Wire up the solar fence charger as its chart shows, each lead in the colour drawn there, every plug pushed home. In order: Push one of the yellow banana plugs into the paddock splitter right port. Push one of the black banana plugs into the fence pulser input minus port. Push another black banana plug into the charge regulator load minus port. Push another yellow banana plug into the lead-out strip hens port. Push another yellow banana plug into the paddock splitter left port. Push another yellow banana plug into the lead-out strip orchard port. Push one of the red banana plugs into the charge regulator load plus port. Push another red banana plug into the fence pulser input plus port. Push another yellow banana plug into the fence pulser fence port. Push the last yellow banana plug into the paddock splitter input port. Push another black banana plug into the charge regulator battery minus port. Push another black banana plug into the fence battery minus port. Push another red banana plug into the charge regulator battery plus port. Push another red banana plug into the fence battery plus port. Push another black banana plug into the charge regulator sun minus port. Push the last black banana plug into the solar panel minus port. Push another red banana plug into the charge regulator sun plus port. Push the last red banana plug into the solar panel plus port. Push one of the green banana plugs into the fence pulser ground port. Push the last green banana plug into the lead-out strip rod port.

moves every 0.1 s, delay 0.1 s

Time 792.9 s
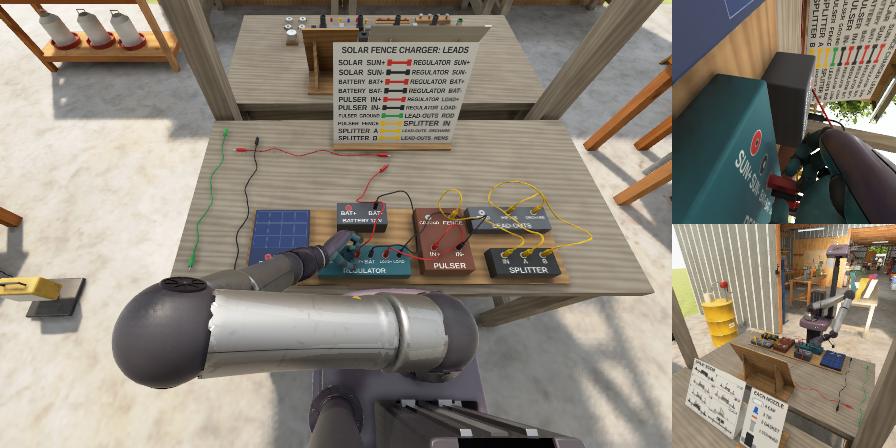C562 R516680326581557485520498598014t517527606i517568607m506544574r490540566l479539559e459572264 E500562

Rm500500501
Rr499501499
hold
R498497501t500502500i500499500
R493492502t501504499i501496499m500500498r500500499l500500499
R489483503t501507498i501494498m500500497r500500497l501500497
R488474503t500499500i500500501m500500501r500500501l501500501
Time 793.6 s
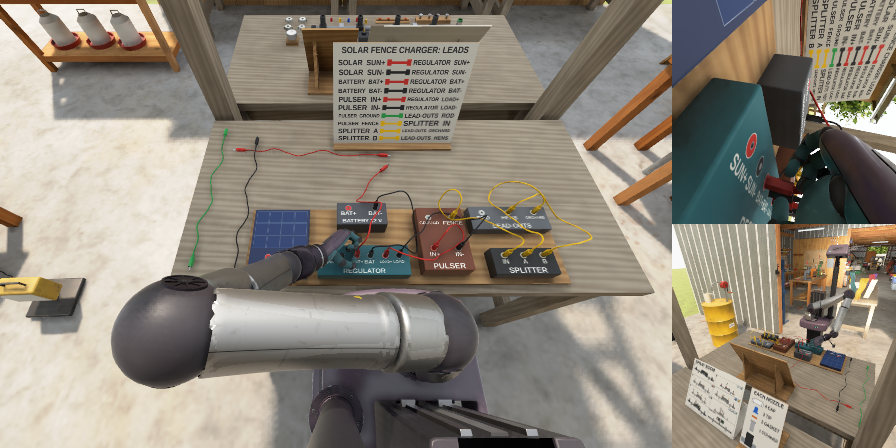C562 R514678327580557485520498598008t518531605i518564606m506544572r490540564l479539558e460569264 E500562

R490461503501502501500m500500502
R494446503501507504500r500500502l500500502
R501441513502512507500
R511446531502518509500
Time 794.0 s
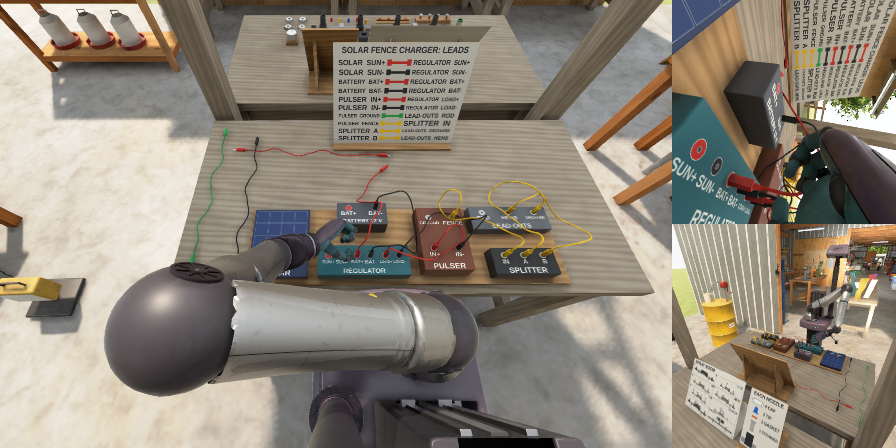C562 R511662328577561481526497597012t517528606i518566608m506543574r490540566l479539560e471554264 E500562

R520459550504523511500
R526472565506528513500
R528483570508531515500
R529490569511534515500
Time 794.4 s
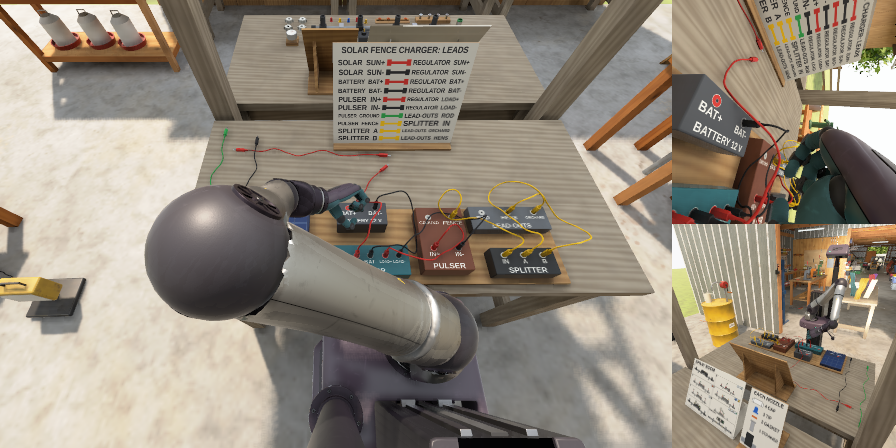C562 R517651347558573464554498584012t517528606i518566608m506543574r490540566l479539560e478548280 E500562

R528494565513535515500
R527496560515536514500
R525498556516536513500
R524499554518536511500
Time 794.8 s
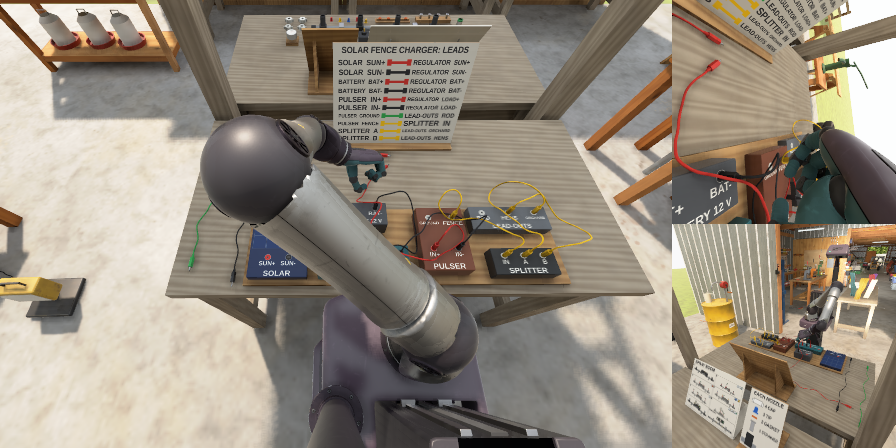C562 R525650368528586458584498554012t517528606i518566608m506544574r490540566l479539560e482552300 E500562

R524502553519536509500
R524505554519536506500
R524512555520536505500
R523522557520535503500
